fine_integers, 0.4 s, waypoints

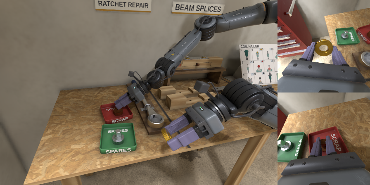R 768 -61 56, 80 26 -54, 30 -95 0, 19. L 578 220 146, 80 16 -58, 3 -97 -23, 56. Base. Camera 668 516 443, 1 -88 -48, -100 -3 4
76839,-6068,5646,-26003,-4057,-14279,1870,57843,22010,14634,-26055,1123,-13127,5611,0,0,0

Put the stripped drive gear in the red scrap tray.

76867,-6163,5346,-26007,-4054,-14289,4713,57908,22000,14706,-26044,1122,-13152,4671,15,-10,2
